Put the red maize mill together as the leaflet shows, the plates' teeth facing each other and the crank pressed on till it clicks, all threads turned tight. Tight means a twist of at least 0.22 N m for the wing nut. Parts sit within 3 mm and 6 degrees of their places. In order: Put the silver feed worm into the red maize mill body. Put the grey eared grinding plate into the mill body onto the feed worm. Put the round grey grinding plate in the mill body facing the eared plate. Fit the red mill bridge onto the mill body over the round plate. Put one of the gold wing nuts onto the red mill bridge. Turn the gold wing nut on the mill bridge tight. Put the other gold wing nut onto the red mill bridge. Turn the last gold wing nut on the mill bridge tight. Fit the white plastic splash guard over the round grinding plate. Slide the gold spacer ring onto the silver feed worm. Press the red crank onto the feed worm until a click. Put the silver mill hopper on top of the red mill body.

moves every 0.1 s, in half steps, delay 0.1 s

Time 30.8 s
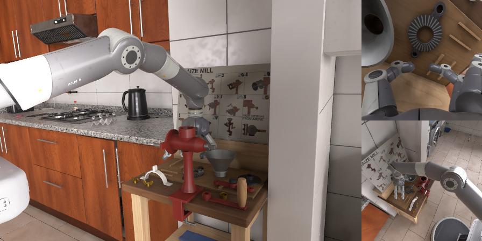C510 R512585497498600503400497509032t500471658i530623659m500526660r470625657e460483418

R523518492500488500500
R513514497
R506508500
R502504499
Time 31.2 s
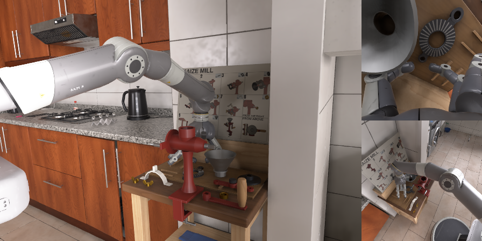C510 R516589496497600503400497502032t500471658i530623659m500526660r470625657e462489418

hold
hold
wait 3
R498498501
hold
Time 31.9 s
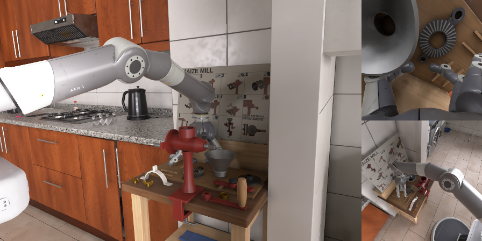C510 R516589496497600503400497502032t500471658i530623659m500526660r470625657e462489418

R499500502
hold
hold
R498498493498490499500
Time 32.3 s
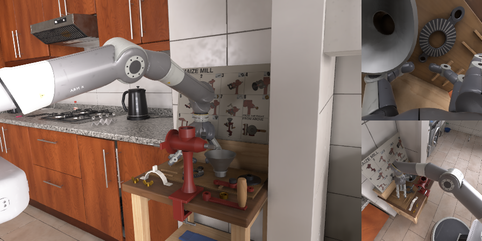C510 R516589496497600503400497502032t500471658i530623659m500526660r470625657e462489418

R495498486496478499500
R495500482494472498500
R493500481492468500500
R491500481490466499500
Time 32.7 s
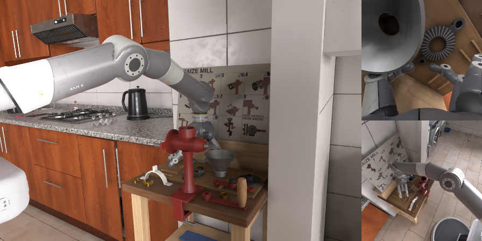C510 R515589494498600501400498491032t500471658i530623659m500526660r470625657e462488418

R493500479490466497500
R493500479490468497500
R495500482490470499500
R496500484492478500500
